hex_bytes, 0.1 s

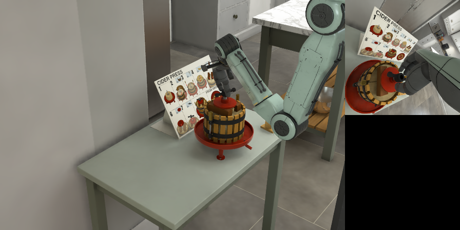R 198 810 1622, 25 97 2, -20 3 98, 39, tips 20 27 149, 31 85 150, 8 85 150, -14 49 76. Base. Camera 1072, -1 49 87, 100 2 0

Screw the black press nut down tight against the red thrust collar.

7F57FF7D5800800800A958008008008008008008008008008007FE80C800800800
